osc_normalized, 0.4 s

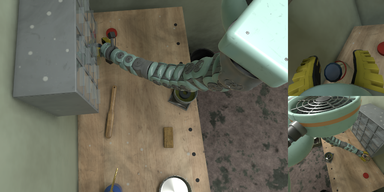R 322 -532 1049, 1 -93 -36, -92 13 -36, 59. Camera 565 -49 1980, -20 -16 -97, -64 77 1

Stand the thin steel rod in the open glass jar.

[0.037, 0.226, -0.018, 0.008, 0.006, 0.011, -0.84]
